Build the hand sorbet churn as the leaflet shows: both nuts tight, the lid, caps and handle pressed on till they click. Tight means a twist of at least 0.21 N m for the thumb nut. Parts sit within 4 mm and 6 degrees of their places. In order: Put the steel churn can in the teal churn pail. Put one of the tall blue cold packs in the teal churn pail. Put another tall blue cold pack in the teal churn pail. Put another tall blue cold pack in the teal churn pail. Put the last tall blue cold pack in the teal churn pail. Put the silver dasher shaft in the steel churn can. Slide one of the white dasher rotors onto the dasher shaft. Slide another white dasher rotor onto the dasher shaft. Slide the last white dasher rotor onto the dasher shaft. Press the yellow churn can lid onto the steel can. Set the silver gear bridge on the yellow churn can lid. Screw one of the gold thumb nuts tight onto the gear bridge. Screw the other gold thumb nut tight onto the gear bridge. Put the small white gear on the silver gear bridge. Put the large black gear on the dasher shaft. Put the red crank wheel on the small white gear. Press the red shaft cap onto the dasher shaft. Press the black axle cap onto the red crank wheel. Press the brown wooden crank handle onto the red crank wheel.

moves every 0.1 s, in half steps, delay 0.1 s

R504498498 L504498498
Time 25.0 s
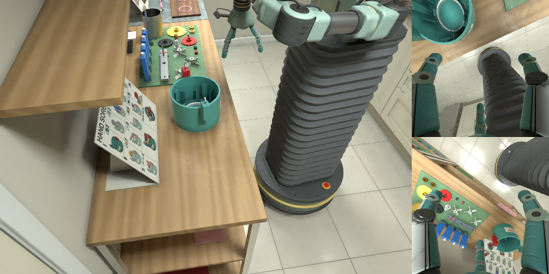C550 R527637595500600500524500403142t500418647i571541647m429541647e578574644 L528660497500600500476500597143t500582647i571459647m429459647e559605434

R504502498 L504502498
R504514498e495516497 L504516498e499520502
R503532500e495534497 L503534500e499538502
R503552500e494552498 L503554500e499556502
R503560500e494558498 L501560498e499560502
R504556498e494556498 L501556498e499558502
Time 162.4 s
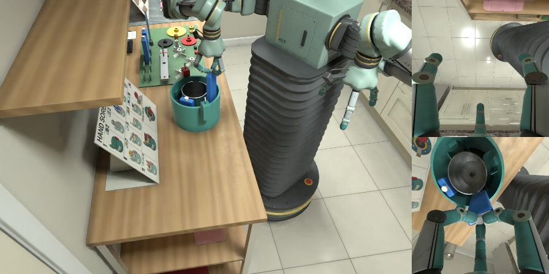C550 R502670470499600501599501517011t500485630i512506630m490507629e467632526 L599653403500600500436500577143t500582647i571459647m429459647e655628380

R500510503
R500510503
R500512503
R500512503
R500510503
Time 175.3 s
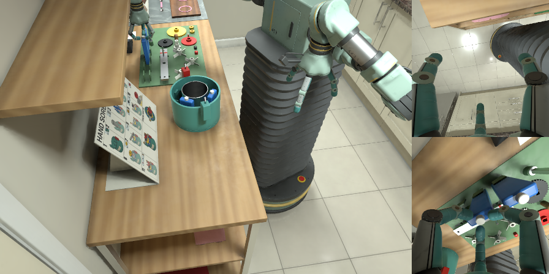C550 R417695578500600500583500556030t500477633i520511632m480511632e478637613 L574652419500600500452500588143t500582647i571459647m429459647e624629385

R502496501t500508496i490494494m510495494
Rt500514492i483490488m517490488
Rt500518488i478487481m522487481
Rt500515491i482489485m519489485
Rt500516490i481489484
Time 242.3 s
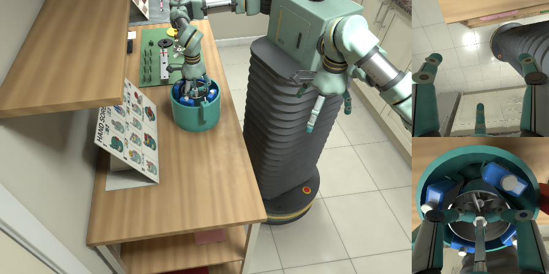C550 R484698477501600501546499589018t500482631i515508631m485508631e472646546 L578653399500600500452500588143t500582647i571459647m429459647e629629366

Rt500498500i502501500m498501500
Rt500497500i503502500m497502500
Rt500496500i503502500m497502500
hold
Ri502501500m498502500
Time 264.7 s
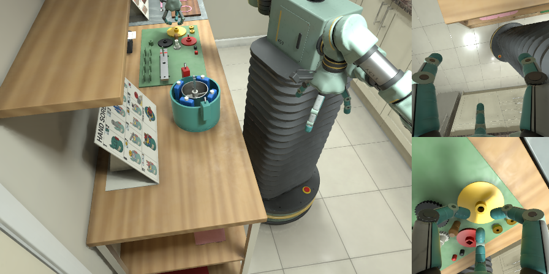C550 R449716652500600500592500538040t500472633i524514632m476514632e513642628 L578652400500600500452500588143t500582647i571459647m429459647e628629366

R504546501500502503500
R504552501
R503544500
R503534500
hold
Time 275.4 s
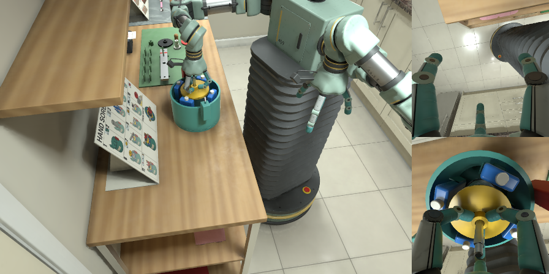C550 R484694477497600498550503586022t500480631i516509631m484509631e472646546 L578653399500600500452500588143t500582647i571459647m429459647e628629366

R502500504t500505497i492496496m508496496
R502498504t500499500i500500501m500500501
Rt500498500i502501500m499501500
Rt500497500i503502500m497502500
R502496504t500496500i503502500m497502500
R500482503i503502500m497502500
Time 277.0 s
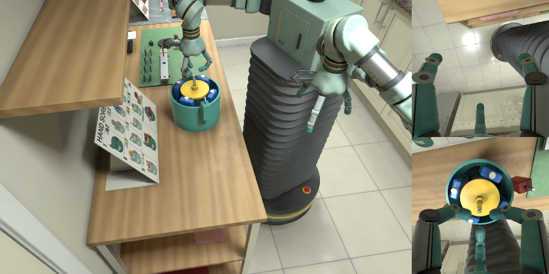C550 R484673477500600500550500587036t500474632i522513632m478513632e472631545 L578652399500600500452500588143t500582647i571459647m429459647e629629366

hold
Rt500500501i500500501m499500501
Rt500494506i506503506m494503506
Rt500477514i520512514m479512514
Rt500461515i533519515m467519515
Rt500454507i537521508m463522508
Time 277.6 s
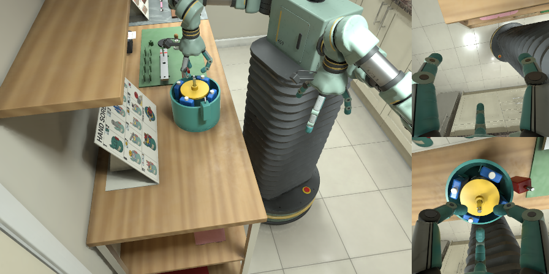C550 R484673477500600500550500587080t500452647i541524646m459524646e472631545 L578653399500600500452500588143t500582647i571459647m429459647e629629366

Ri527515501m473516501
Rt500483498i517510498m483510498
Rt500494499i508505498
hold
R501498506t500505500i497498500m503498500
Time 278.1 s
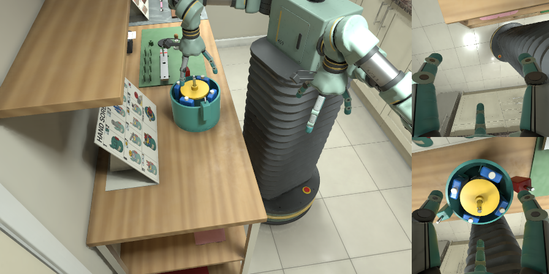C550 R484673477500600500550500587142t500418647i571541647m429541647e472631545 L578653399500600500452500588143t500582647i571459647m429459647e629629366

R493498520500504500500t500513500i490494500m510494500
R487500540502510501500i490494500
R477502564502518501500t500509499i491495499m508495499
R470504584502522501500t500506499i491495499m509495499
R461508604502528501500t500505500i491495500m509495500
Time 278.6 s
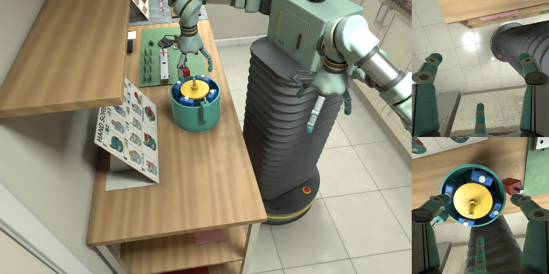C550 R481674486500600501557500582116t500434647i557533647m443533647e472631554 L578653399500600500452500588143t500582647i571459647m429459647e629629366

R455512617503532500500t500505500i490494500m510494500e512520608
R452518625502534501500t500506500i490494500m510494500
R450522626502534501500t500507500i490494500m510494500
R449526625502536501500t500508500i490494500m510494500
R447532624500536500500t500508500i491495500m510494500
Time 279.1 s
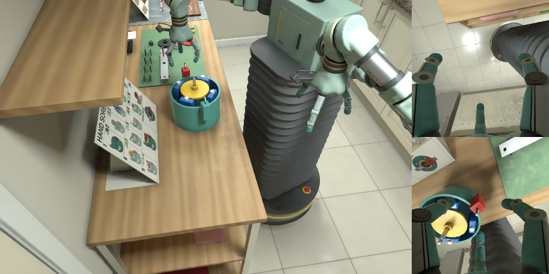C550 R469678512500600502576499565087t500443647i542524647m457524647e476635579 L578652399500600500452500588143t500582647i571459647m429459647e629629366

R448536623500536500500t500508500i496498500m504498500
R447540621499534502500t500508500i496498500m504498500
R448542620499534502500t500510500i498499500
R446548619499534502500t500508499i488493497m513493497
R446550616500534500500t500502500i499499500m501499500
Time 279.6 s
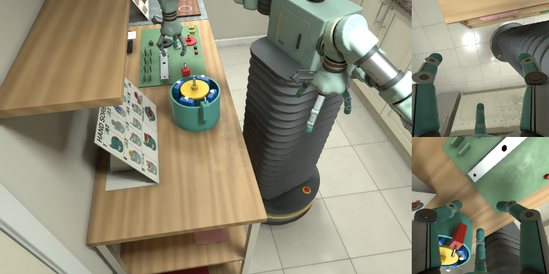C550 R457687538500600501590500543065t500457647i534520646m466520646e486640601 L578652399500600500452500588143t500582647i571459647m429459647e629629366

R448554613500534500500t500508499i492495498m508495498
R449558608500532500500t500501500i505503501m495503501
R453562602499530502500
R458562588499526502500
R468558570500522503500
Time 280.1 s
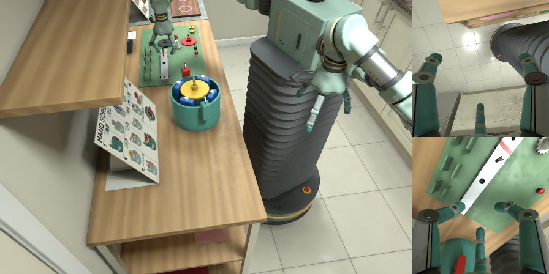C550 R445701561501600500598499520064t500459646i535520646m465520646e494644611 L578652399500600500452500588143t500582647i571459647m429459647e628629366

R477548550500516503500
R486536534
R495520518500504500500
R500508507500502500500
hold
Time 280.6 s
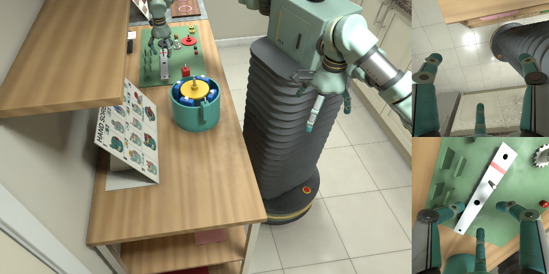C550 R442708568500600500599500513066t500459646i535520646m465520646e496646613 L578652399500600500452500588143t500582647i571459647m429459647e628629366

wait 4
R503496500
R502496497
hold
hold
hold
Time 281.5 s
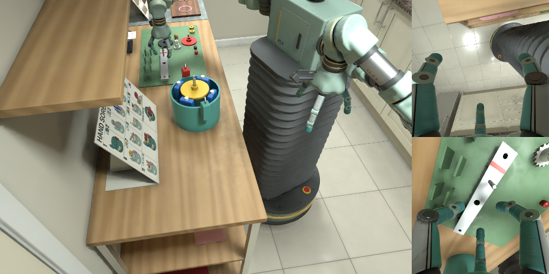C550 R442709567500600500599500513066t500459646i535520646m465520646e496646613 L578652399500600500452500588143t500582647i571459647m429459647e628629366

hold
R503512500
R504528498
R505548496
R504556498
R503558500
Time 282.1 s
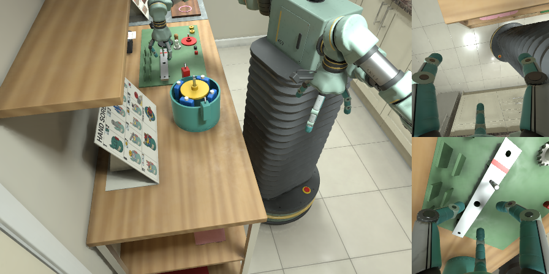C550 R442714567500600500599500513066t500459646i535521646m465520646e495649612 L578652399500600500452500588143t500582647i571459647m429459647e628629366

R503554500
R503542500
R503530500
hold
R502506501
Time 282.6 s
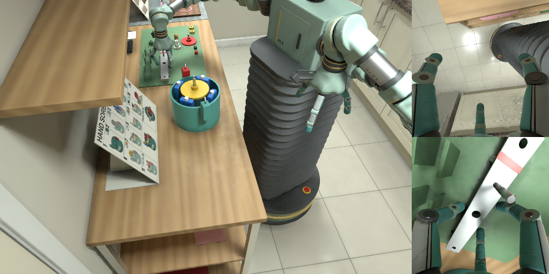C550 R442725567500600500599500513066t500459646i535521646m465520646e495652611 L578652399500600500452500588143t500582647i571459647m429459647e628629366

hold
Rt500503500i497498500m503498500
R503496500t500511500i490494500m510494500
Rt500511500i490494500m510494500
Rt500511500i490494500m510494500
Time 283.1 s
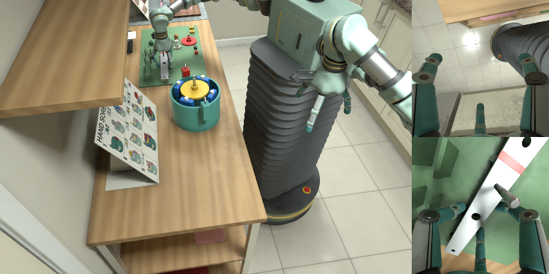C550 R442725567500600500599500513053t500465646i530517646m470517647e495652611 L578652399500600500452500588143t500582647i571459647m429459647e628629366

Rt500506498i494496498m506496498
Rt500520492i479486489m521486489
Rt500532484i467478477m533478477
Rt500536481i468477476m532477476
Rt500540479i479476483m521476483
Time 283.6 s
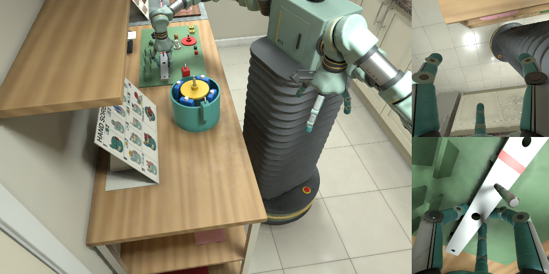C550 R442725567500600500599500513027t500467646i508514639m492514639e495652611 L578652399500600500452500588143t500582647i571459647m429459647e628629366

Rt500538481i482480485m518480485
hold
hold
hold
hold
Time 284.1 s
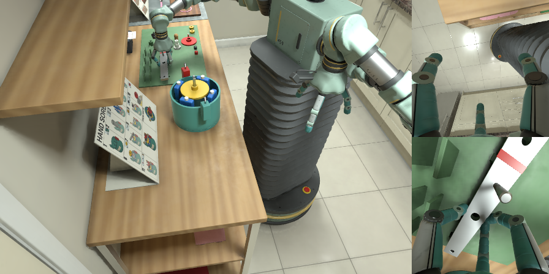C550 R442725567500600500599500513026t500467647i506514639m494514639e495652611 L578652399500600500452500588143t500582647i571459647m429459647e628629366

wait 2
R503482500
R504464498
R505444486
R510432472499498502500
R514422449
R519416428498496503500
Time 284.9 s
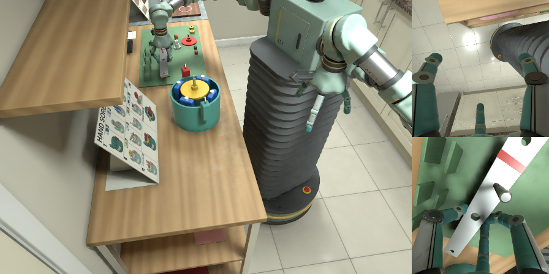C550 R443717564500600500599500513026t500467647i506514639m494514639e495649611 L578652400500600500452500588143t500582647i571459647m429459647e628629366

R523416408498496503500
R525418398498494503500
R530422391497494500500
R532426388496494502500
R534430385496492502500
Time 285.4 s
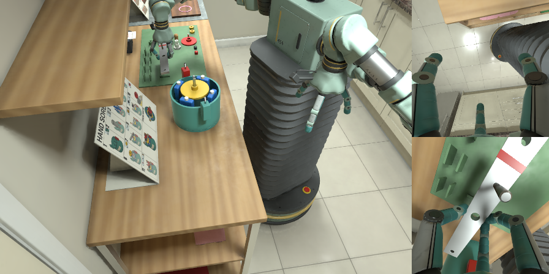C550 R448700544498600498599502517026t500467647i506514639m494514639e487646602 L578652399500600500452500588143t500582647i571459647m429459647e628629366

R535434383498492503500
R537438384498492503500
R538442383498492503500
R541446382498490503500
R544448382499490504500
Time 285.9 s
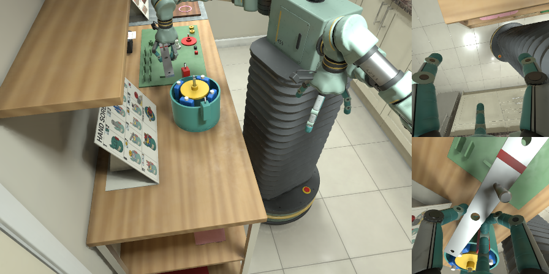C550 R456687518496600496597505522026t500467647i506514639m494514639e478642585 L578652399500600500452500588143t500582647i571459647m429459647e628629366

R548452382499490504500
R551454382501490506500
R554460384501488506500
R557466391501488506500
R555474404501488506500
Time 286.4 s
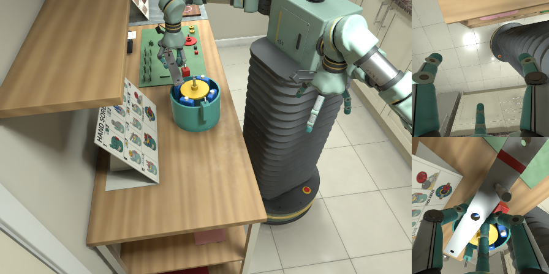C550 R466678492493600496595508530026t500467647i506514639m494514639e472636561 L578652399500600500452500588143t500582647i571459647m429459647e629629366

R549480420499490504500
R539486442499492504500
R529490459
R517494480500498503500
hold
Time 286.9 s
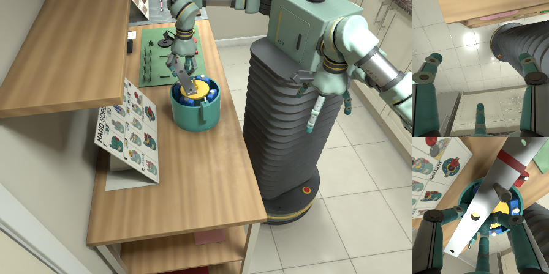C550 R475675477490599496593511536026t500467647i506514639m494514639e472633547 L578653399500600500452500588143t500582647i571459647m429459647e629629366

hold
hold
hold
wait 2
R501496506
hold
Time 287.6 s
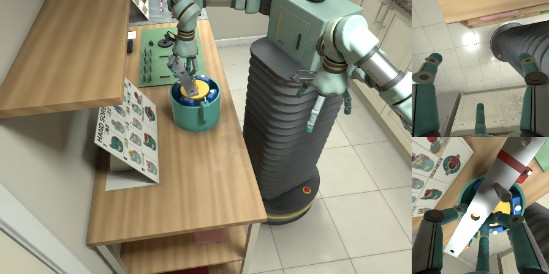C550 R476675476489599496592511536026t500467647i506514639m494514639e472633546 L578653399500600500452500588143t500582647i571459647m429459647e629629366

hold
hold
hold
R517496504
R534498504
R548498504
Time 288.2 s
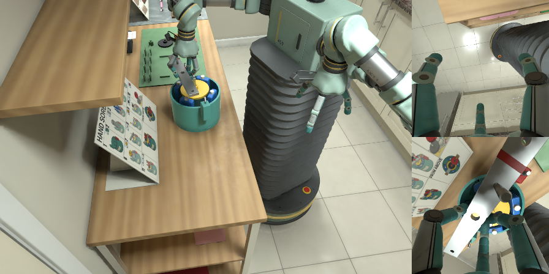C550 R478675477489599496592511536026t500467647i506514639m494514639e472633546 L578653399500600500452500588143t500582647i571459647m429459647e629629366

R553500505499498502500
R547500506
R537500506
R521502505
R510506502501500498500
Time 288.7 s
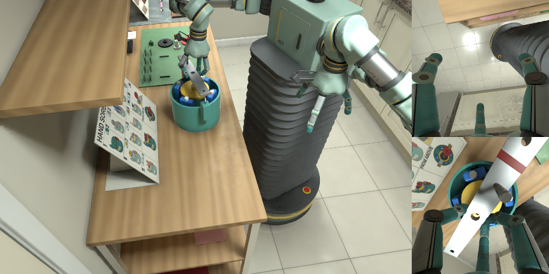C550 R486676478489599496592512537026t500467647i506514639m494514639e472634545 L578653399500600500452500588143t500582647i571459647m429459647e629629366

R503510502
R502510504
R502510504
R502510504
hold
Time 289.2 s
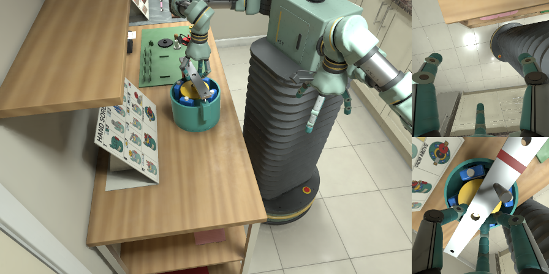C550 R487679478489599496592511537026t500467647i506514639m494514639e471637545 L578653399500600500452500588143t500582647i571459647m429459647e629629366

R500502503
hold
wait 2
R500496503499500502500
R500498503
R500502503
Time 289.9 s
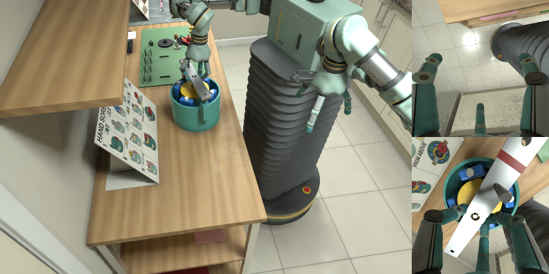C550 R487680478489599496592511537026t500467647i506514639m494514639e471637545 L578653399500600500452500588143t500582647i571459647m429459647e629629366

R502504504
R502504504
R502504504
R500502503
hold
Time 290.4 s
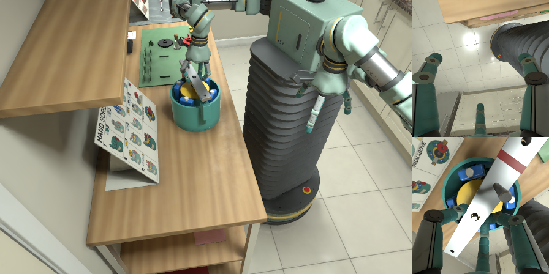C550 R487682478489599496592512537026t500467647i506514639m494514639e471639545 L578653399500600500452500588143t500582647i571459647m429459647e629629366

hold
hold
R502508504
R502518504
R502524504
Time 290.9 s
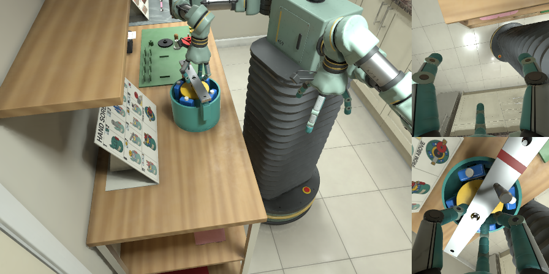C550 R487683478489599496592512537026t500467647i506514639m494514639e471639545 L578653399500600500452500588143t500582647i571459647m429459647e629629366

R500522503
R500516503
R500510503
R502504504
hold
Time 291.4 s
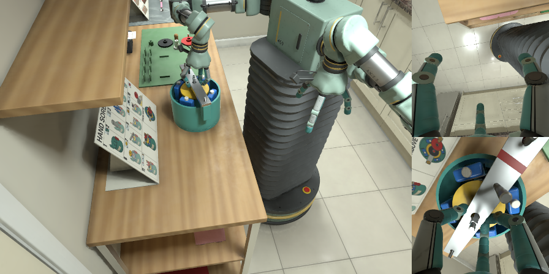C550 R486688478489599496592512537026t500467647i506514639m494514639e471642545 L578653399500600500452500588143t500582647i571459647m429459647e629629366

hold
Rt500530487i486484488m515484488
Rt500511497i495494497m505494497
R500496503t500499500i501500500m499500500
Rt500498500i502501500m498501500
Rt500498499i503501500m497501500
Rt500497499i503501500m497501500
Rt500491500i520508505m480508505
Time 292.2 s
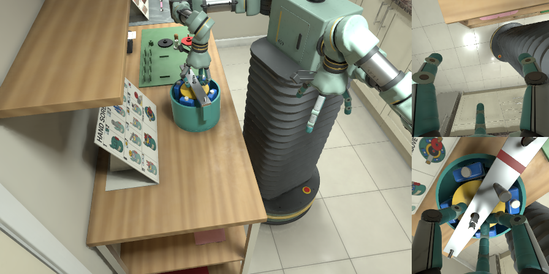C550 R487688478489599496592512537033t500463646i508516640m491516640e471643545 L578653399500600500452500588143t500582647i571459647m429459647e629629366

Rt500493500i527508506m474510506
Rt500498500i523504505m478504505
R503496502t500503500i511500502m489499502
R503484502i503498501
R500468503500500497500
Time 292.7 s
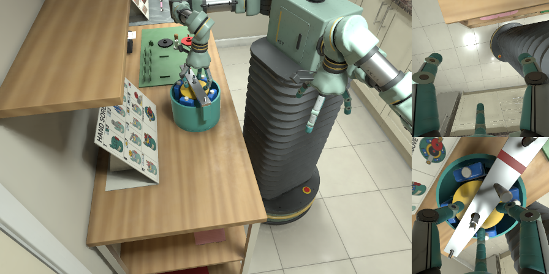C550 R487687478489599496592512537064t500459647i534521646m466521646e471642545 L578653399500600500452500588143t500582647i571459647m429459647e629629366

R500446503502500494500e500474493
R498432503502500490500
R500422503504500488500i501500500
R499422502505500486500
R500432503504500488500
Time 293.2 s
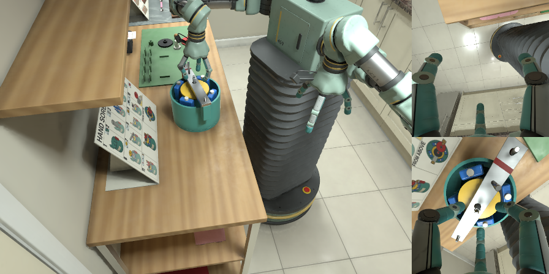C550 R486674478496600498593505537064t500460647i534520646m466520646e472634544 L578653399500600500452500588143t500582647i571459647m429459647e629629366

R500448503
R500468503501500496500
R502484504501500498500
hold
hold
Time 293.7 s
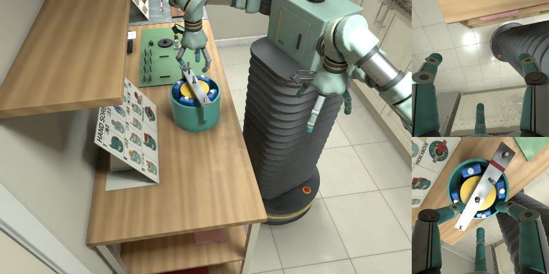C550 R487667478500600500593500537064t500460647i535520646m466520646e472629543 L578653399500600500452500588143t500582647i571459647m429459647e629629366

hold
Rt500498501i502501501m498501501
Rt500488503i510506503m489506503
Rt500475503i523513503m476513503
Rt500468500i531518500m469517500
Rt500473497i526515497m474515497
R500498503t500483497
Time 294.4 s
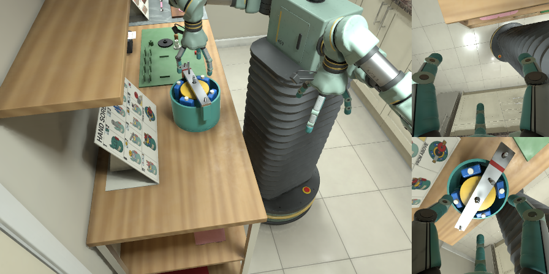C550 R487667478500600500593500537133t500426649i565538649m435537649e472629543 L578653399500600500452500588143t500582647i571459647m429459647e629629366

Rt500490498
hold
Rt500499500
Rt500501500
R501498513t500510500i493496500m507496500
R501498530500504500500t500513500i490494500m510494500
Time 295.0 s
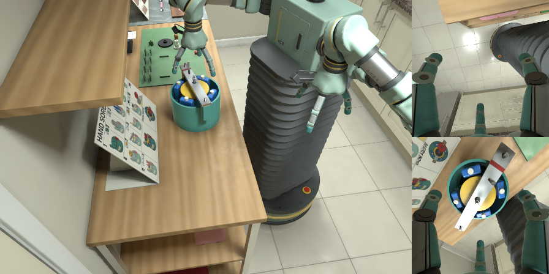C550 R486667478500600500593500537142t500417647i571541647m429541647e472629543 L578653399500600500452500588143t500582647i571459647m429459647e629629366

R497498557500506503500t500511500i490494500m510494500
R497500581500510503500t500508500i491495500m509495500
R494502603502512501500t500506500i491495500m510494500
R493508622503514500500t500505500i491494500m510494500
R493516632503514500500t500505500i491495500m510494500
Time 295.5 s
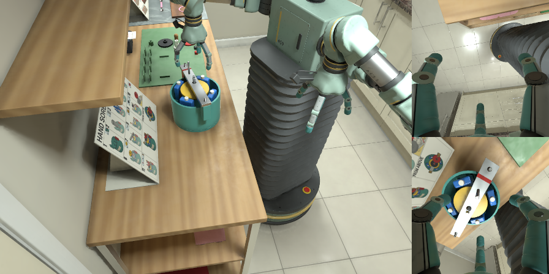C550 R485667492498600500595501531111t500435647i554531647m446531647e472630560 L578652399500600500452500588143t500582647i571459647m429459647e628629366

R492524636503514500500t500507500i491495500m510494500
R492530636504514498500t500508500i490495500m510494500
R491534635504516498500t500508500i490494500m510494498
R491538635505516496500t500508499i490494495m510494493
R490538632504514498500t500508500i490494491m510494490
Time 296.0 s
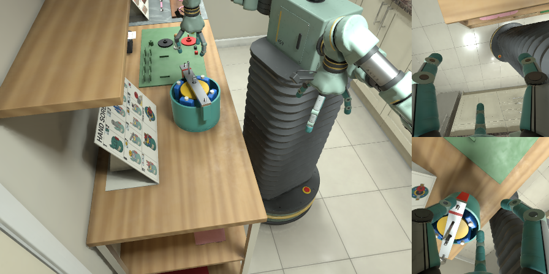C550 R482674521499600502598500521081t500445647i540523647m461522646e480635590 L578652399500600500452500588143t500582647i571459647m429459647e629629366

R492538634504514498500t500508500i489494487m511494488
R492538634504514498500t500512494i490494490m508495492
R492538634504514498500t500512491i497498494m503498496
R492538634503514500500t500511489i497498498m502499499
R492538634502514501500t500511492
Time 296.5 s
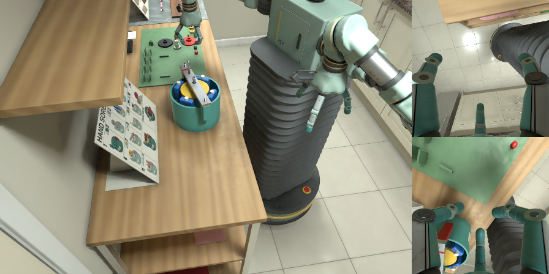C550 R480683550502600505599498510049t500462640i526515633m474515633e498638616 L578652399500600500452500588143t500582647i571459647m429459647e628629366

R493536635502514501500t500510498i491495496m509495496
R493534635502514501500t500496504i499500500m501500500
R495534633500514500500t500497500
R495532633499514502500t500500496
R496532634499512502500t500504495
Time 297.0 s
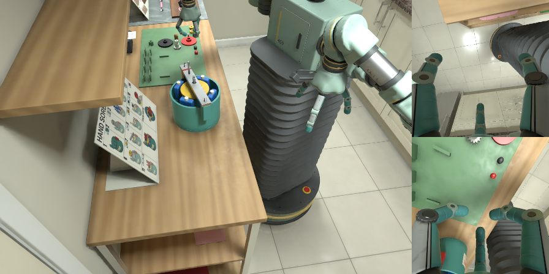C550 R477691579503600505600497499042t500467636i524514632m476514632e521637633 L578652399500600500452500588143t500582647i571459647m429459647e628629366

R495532636500512503500t500506496i492495496m508495495
R496532634500512503500t500511495i483490490m517490489
R495532633499514504500t500502500i499499500m501499500
R495532633498514503500t500497501i508504504m492504504e555498516
R496534634498514503500e545506512
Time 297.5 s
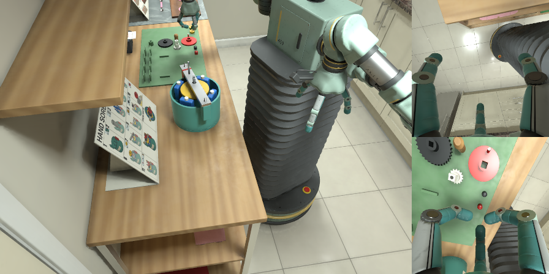C550 R475699608502600503599499490024t500476631i516509629m484509628e538634639 L578652399500600500452500588143t500582647i571459647m429459647e628629366

R495536633498512503500t500497501
R496542631498512503500
R495546626498512503500
R497548613499512502500
R498550594499510502500
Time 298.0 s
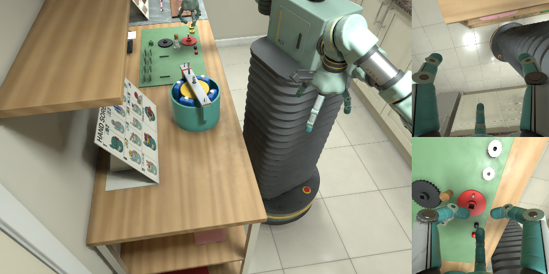C550 R473707634501600501598500481041t500471633i525514632m476514632e542636640 L578652400500600500452500588143t500582647i571459647m429459647e628629366

R498544572
R499538550500504503500
R501524530e492516501
R502512514
hold
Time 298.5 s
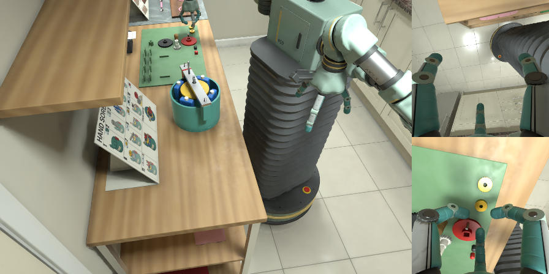C550 R472717650500600500597500476041t500471633i525514632m475514632e539639639 L578652400500600500452500588143t500582647i571459647m429459647e628629366

hold
hold
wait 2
R502496497
R503496495
hold
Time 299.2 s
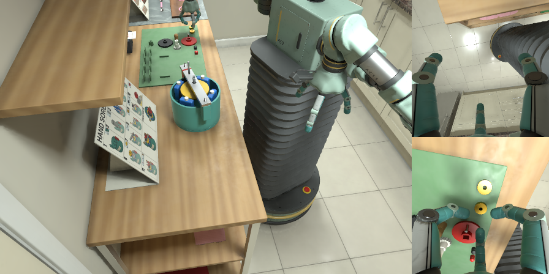C550 R472717650499600500597501476041t500471633i525514632m475514632e539639639 L578652400500600500452500588143t500582647i571459647m429459647e628629366

hold
hold
R503514500
R503530500
R503548500
R501552498500500500500
